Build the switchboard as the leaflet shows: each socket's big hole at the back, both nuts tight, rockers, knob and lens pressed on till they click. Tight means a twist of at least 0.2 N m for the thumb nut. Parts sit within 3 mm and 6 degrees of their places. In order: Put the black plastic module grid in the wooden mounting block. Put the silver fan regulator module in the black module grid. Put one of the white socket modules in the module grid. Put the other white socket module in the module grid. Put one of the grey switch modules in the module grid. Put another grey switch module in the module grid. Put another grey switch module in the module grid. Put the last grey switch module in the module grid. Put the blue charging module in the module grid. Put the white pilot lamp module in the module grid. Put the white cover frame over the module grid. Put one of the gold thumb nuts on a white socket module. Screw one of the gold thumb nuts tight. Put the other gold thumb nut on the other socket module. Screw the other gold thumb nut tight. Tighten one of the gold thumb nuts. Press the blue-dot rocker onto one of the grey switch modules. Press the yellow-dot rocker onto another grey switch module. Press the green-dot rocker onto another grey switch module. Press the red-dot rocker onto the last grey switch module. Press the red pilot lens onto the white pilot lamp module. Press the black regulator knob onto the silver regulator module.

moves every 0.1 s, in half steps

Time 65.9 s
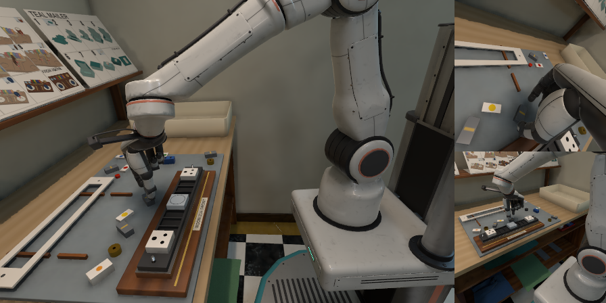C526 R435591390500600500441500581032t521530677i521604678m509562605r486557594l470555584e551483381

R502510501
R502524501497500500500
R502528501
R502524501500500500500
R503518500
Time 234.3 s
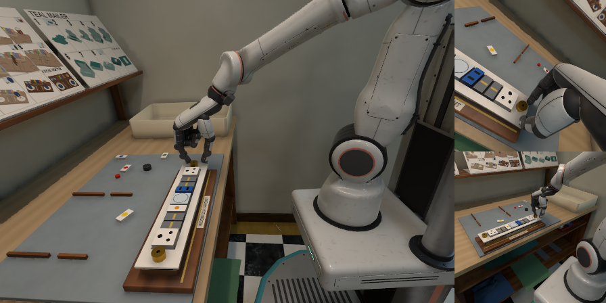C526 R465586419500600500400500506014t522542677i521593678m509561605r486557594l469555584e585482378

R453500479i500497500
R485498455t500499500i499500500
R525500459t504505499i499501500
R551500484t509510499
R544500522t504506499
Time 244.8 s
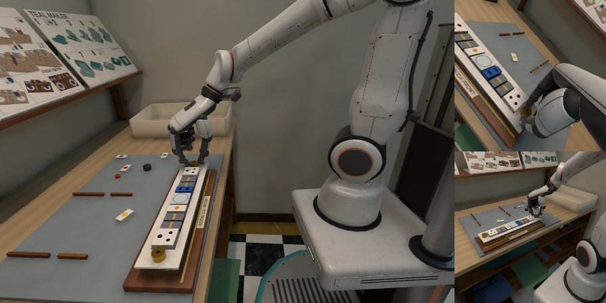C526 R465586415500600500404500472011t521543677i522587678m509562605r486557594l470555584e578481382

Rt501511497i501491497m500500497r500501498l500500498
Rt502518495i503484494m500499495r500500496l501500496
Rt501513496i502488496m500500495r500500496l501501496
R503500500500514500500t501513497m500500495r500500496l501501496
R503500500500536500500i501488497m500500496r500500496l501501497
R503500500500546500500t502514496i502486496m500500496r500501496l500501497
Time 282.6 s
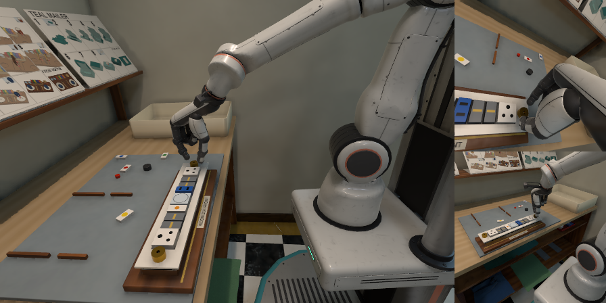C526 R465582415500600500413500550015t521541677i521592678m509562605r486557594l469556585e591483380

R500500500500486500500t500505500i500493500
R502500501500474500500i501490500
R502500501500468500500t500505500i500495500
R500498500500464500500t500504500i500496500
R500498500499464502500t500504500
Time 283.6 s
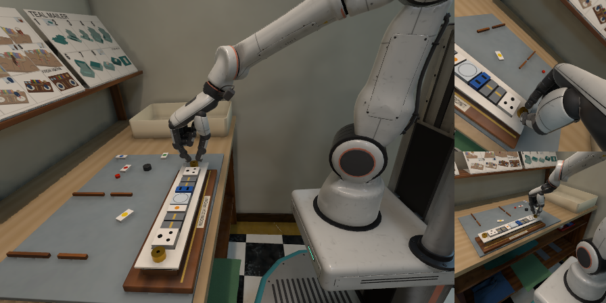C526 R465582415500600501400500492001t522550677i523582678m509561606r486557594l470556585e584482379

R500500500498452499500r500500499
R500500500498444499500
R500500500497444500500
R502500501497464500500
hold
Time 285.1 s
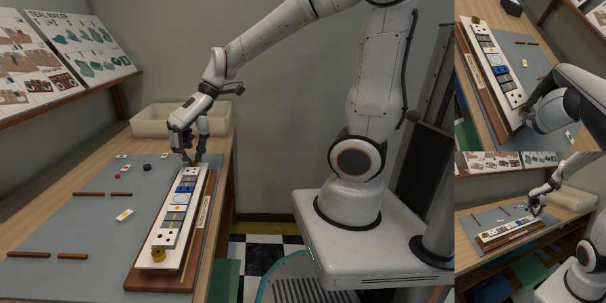C526 R465584415499600500413499450000t522551676i523582678m509561606r486557594l470556585e572480385

R503522500t499499500i499501501
R503526500
R503528500
R503528500i500501500
Rt500503500i500497499
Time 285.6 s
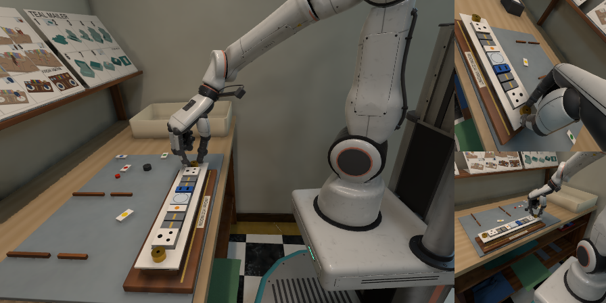C526 R465586415499600500413499450008t521545677i522586679m509561606r486557594l470556585e571481385

R503516500t500506499i500496499
Rt500507499
R503514500t500504499i500498499
R501508498t501498499i500504498
R501502498t501497499i500506498
R501498498t500496499i499506499
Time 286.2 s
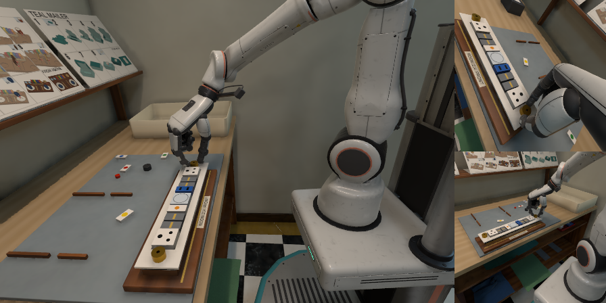C526 R465586415500600500413500450010t522543677i522589677m509561606r486557594l470556585e571481385

R501498498500504500500t500496499i499506500
R501500498500528500500t500498500i499506501
R502500497500554500500
R502498497500558500500
R501498498502552501500t500502500
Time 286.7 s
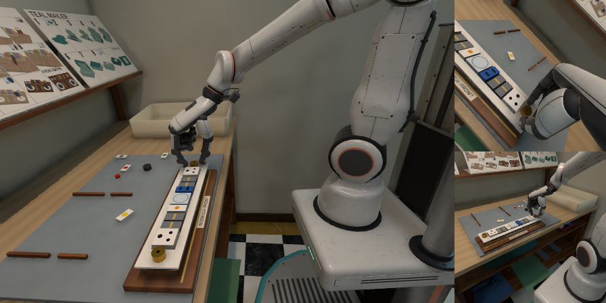C526 R466586415501600499402501479016t521541676i521594678m509561606r486557594l470556585e579481381

R500498500502544501500t501509498i501493498m500500497r500500498l500500498
R500498500502526501500t501516496i502485497m500499495r500500496l500500496
R498500499t501516495i502485496r500500496l501501496
R498500499t501511497i501491498m500500495r500500496l501501496
Rt501510498i501494499m500500495r500500496l501501497
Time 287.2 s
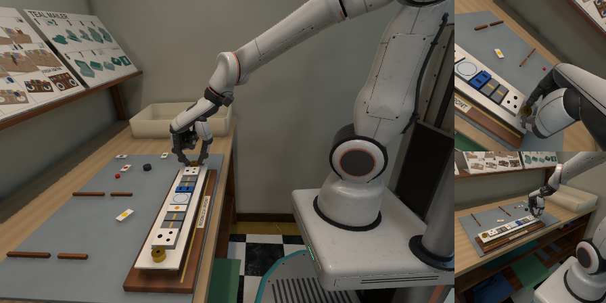C526 R465586415500600500400500500007t521546675i522588676m509561600r486557589l470557580e584481379

Rt501508498i501496499m500500496r500501496l500501497
Rt501506499i500498500m500500496r500501496l500501497
Rt501508498i500496499m500500496r500501496l500501497
Rt502518495i502486496m500501497r499501497
Rt503529490i504476491m500502498r499502498l500500498
Ri504476491m500502498r499502498l500501498
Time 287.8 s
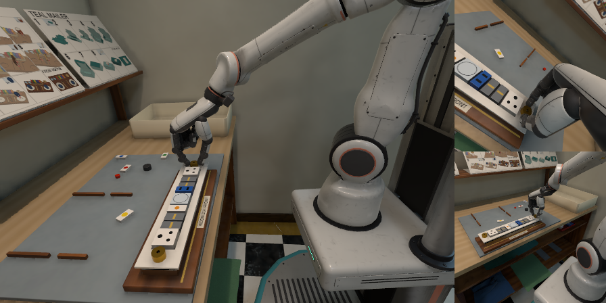C526 R465586415500600500400500499007t522546676i523587677m509563592r486559582l469558574e584482379

Rt503530489i504475490m500501497r500502498
Rm500501498r500502498
R500500500500504500500
R500500500500518500500
R500502500500530500500
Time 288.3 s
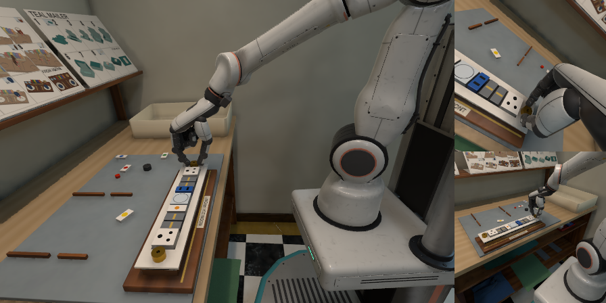C526 R465586415500600499400500509007t521547675i523587677m510564590r486561580l469559573e585482379

R500500500500534500500
R500500500502536501500
R500502500503534500500t507529490m500500499l500500499
R500500500501532498500
R500500500500534500500
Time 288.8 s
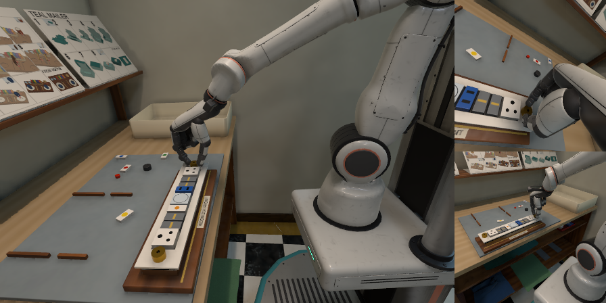C526 R465586414500600500408501540006t517548675i524586676m510564589r486561580l468559572e589482379

R500500500500532500500
Rt511528490
hold
Rt513528490
R502500501500502500500
hold
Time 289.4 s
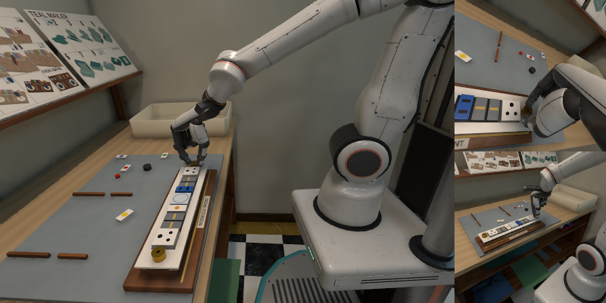C526 R465586414500600500413500549005t516548675i524586676m510564589r486561580l468559572e589482381

Rt514528490
Rt514526491i502478492
Rt513522493i501482494
Rt512520494i501484495
Rt511519495i501486496
Rt511517495i502487496
Ri501487496
Rt510516495i501487496
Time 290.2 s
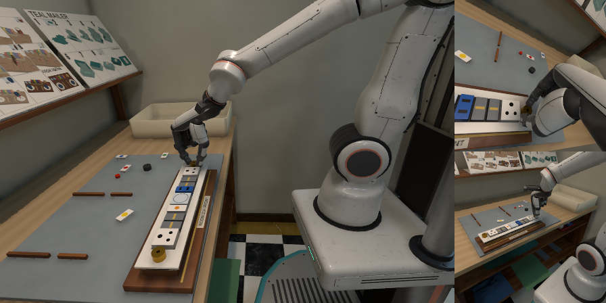C526 R466586415500600500413500549006t521548676i523587677m510564589r486561580l468559572e589482380

Ri501488496
Rt509515495
Rt506510497i501492498
Rt501502500i500498500
Rt500499500i500501500
Rt500499500i500501500
R500502500500496500500t501499500i500501500
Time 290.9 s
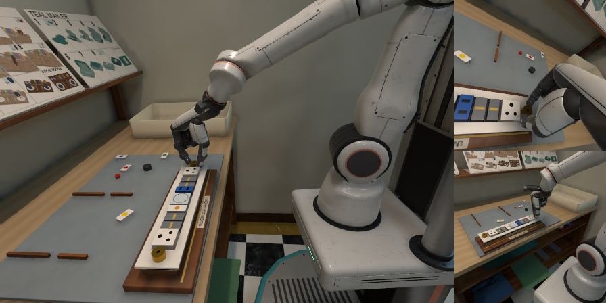C526 R466586415500600500413500550009t520546676i522589677m510564589r486561580l468559572e589482380

R500500500500484500500
R500500500500472500500
R499500502500468500500
R500500503500468500500
R500500503499466502500
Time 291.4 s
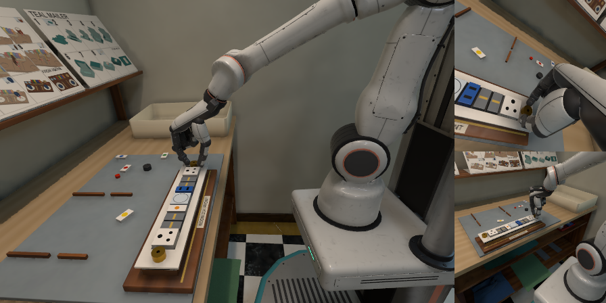C526 R465586415501600500404501528010t522545676i522590677m510564589r486561580l468559572e588482379

R502500501499466502500i500500499
R500500500499466502500
R500500500499462502500
R499500502500460500500t499500499
R499500502498462499500t499498500i499505501m499498512r500496511l501497509
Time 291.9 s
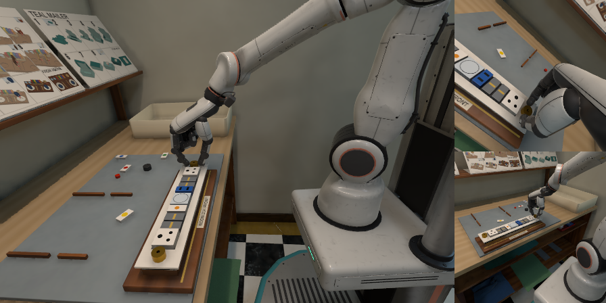C526 R465586414500600501400500493011t522544676i522590676m510564589r486561580l468559572e583481379

R499500502497460500500t499500500m499498517r500496514l502496513
R500500503497470500500t500506499i500499500m500499512r500498509l501498509
R500500503t501512497i502490498m500501500r500501499l501500500
Rt501517496i502485497m500500495r500500496l501501496
R500500500500500500500t501515496m500500495r500500496
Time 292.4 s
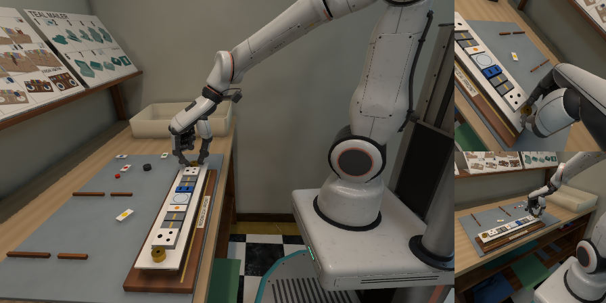C526 R466586415500600500404500472007t522547676i523588676m509562600r486558589l470556581e578481382

Rt501512497i501493499m500500496r500501496l501501497
Rt500509498i500497499m500500496r500501496l501501497
Rt500505499i500501500m500500496r500501496l500501497
Rt501512497i501494498m500500496r500501496l500501497
Rt502520493i502485495m500501497l500501497
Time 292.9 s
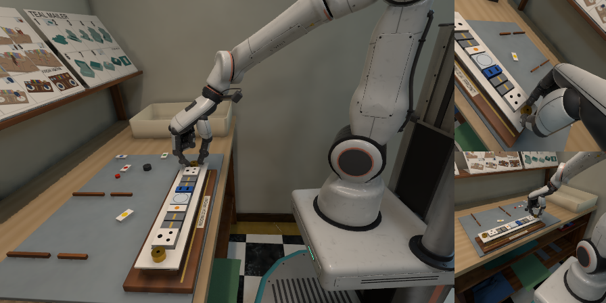C526 R466586415500600500404500472007t522547676i523588676m509562593r486559583l470558576e578481382

Rt502522493i502483495m500501497r499501497
Rt502523493i502483495m500502498r499502498l500501498
R499500502500514500500m500501498r499502498
R499500502500536500500
R500502500500548500500t503523492l500500499
